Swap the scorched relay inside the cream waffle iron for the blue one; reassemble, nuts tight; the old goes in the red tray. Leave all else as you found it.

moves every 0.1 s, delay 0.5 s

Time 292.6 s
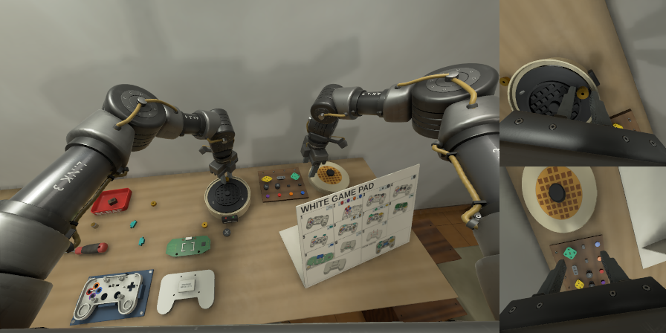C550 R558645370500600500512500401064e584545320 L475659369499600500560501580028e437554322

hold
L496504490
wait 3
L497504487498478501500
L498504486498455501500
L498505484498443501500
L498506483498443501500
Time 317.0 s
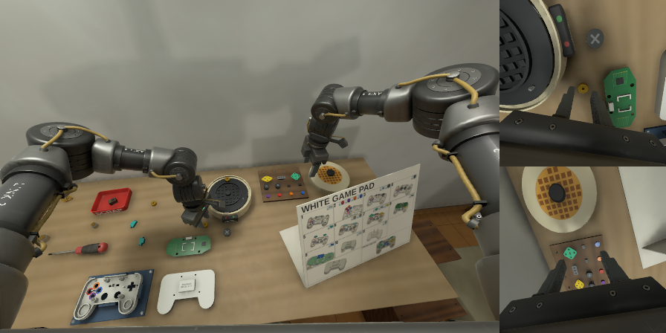C550 R558645370500600500512500401064e584545320 L456666326499600500464500407030e398569316

hold
hold
L498507499
L497513500500501500500
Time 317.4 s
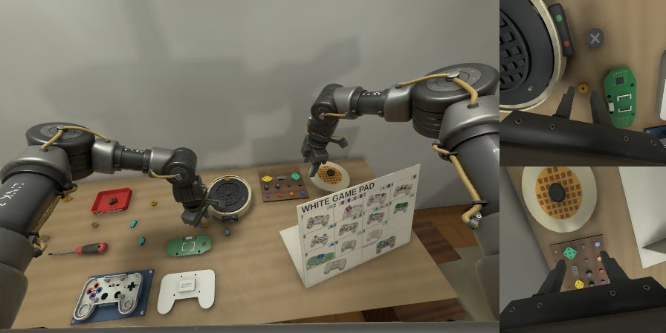C550 R558645370500600500512500401064e585545320 L456667326500600500464500407030e398570316

L497515500
L497513500501501499500
L498510499
L498506499501500500470
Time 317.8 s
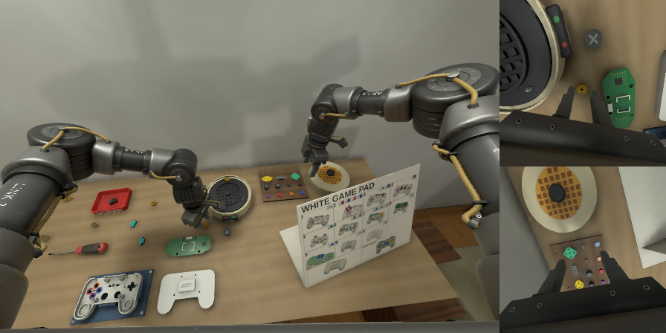C550 R558645370500600500512500401064e584545320 L456667325500600500464500407030e398570316

hold
L499502499500499500500
hold
hold
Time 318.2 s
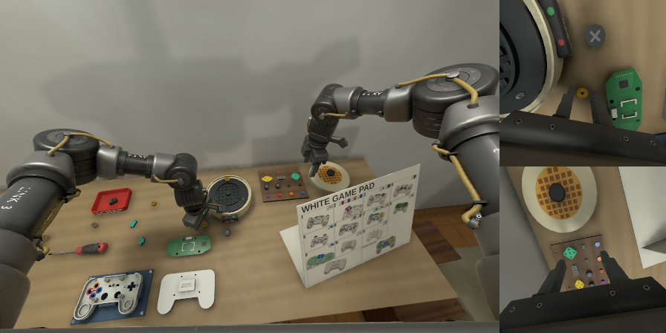C550 R558645370500600500512500401064e584545320 L455672325500600500463500407030e398573315

hold
hold
hold
L498498499
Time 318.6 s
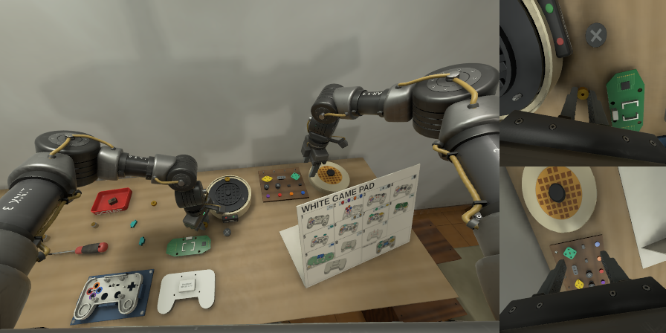C550 R558645370500600500512500401064e585545320 L456673326500600500464500407020e398574315

L498493499
L498488499
L499484500500499500500
L500475501500493500500
L501467504500483500500
L504468510500468500500e525477512
L506476515499454501500e532473514
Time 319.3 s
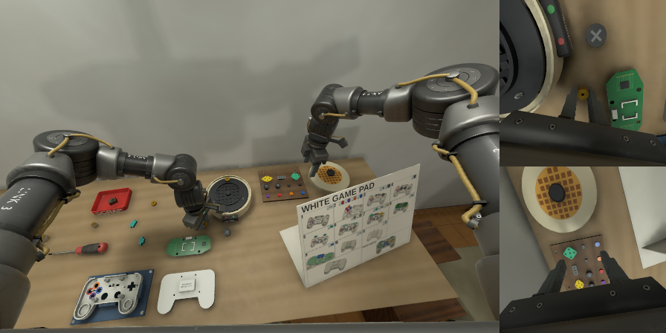C550 R558645370500600500512500401064e584545320 L456672326500600500464500407020e398573315

L507484518499447501500e534482513
L508490518500446500500e535486512
L507496517500446500500e534495510
L507499518501445500500e534500509
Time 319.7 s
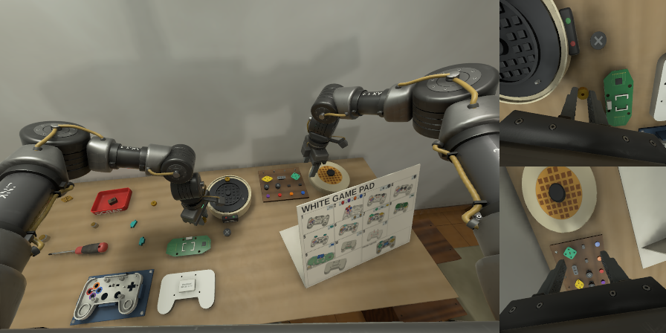C550 R558645370500600500512500401064e585545320 L456662327501600501474501403020e397567315

L506501516500448500500e533507508
L505502514501453500500
L504502510500463500500
L503501507500473500500
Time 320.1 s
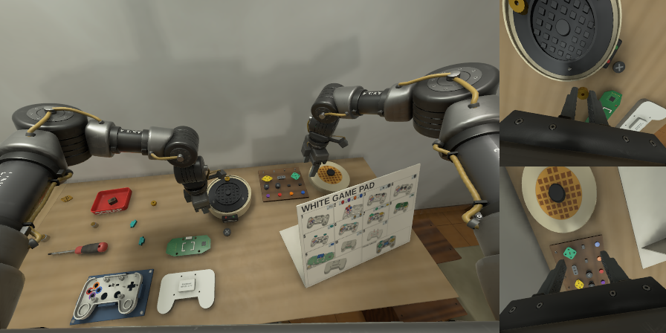C550 R558644370500600500512500401064e584544320 L459653334500600500540500408020e401559318

L501501503500485500500
hold
hold
hold
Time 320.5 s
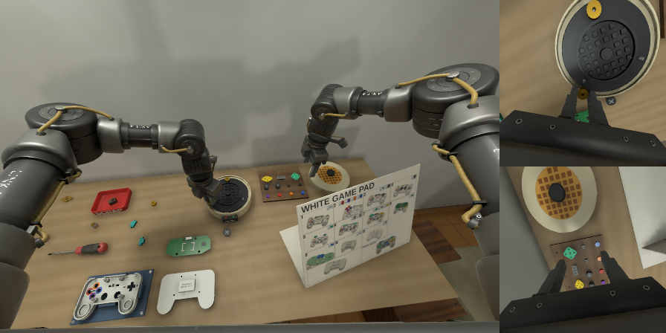C550 R558645370500600500512500401064e584544320 L463653341500600500590500457020e405561319

hold
hold
L498503498
L498506498
